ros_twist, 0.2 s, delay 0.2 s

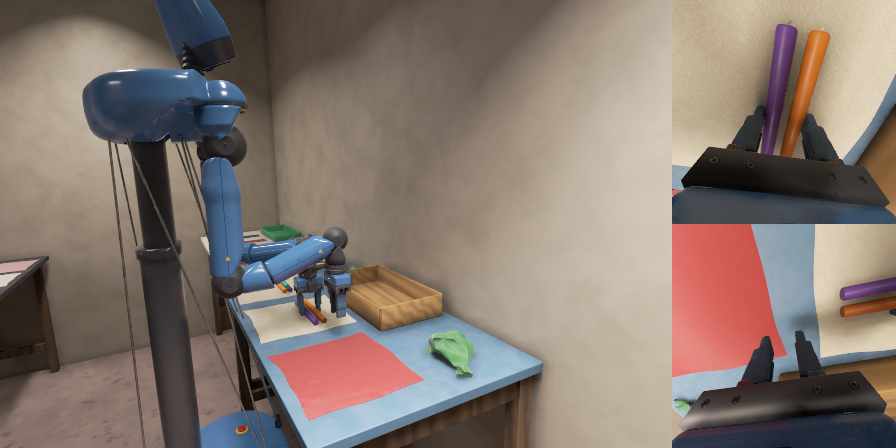R 368 -240 84, 0 0 -100, -4 100 0, 32. L 338 -36 17, 0 0 -100, 100 4 0, 52. Base. Camera -22 -1254 541, 36 92 -17, 93 -37 -4

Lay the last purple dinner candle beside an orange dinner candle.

right_twist: {linear: {x: 0.000, y: 0.000, z: 0.000}, angular: {x: 0.00, y: 0.00, z: 0.00}}
right_gripper: {position: 0.032}
left_twist: {linear: {x: 0.000, y: 0.000, z: 0.000}, angular: {x: 0.00, y: 0.00, z: 0.00}}
left_gripper: {position: 0.047}
cmd_vel: {linear: {x: 0.000, y: 0.000}, angular: {z: 0.00}}
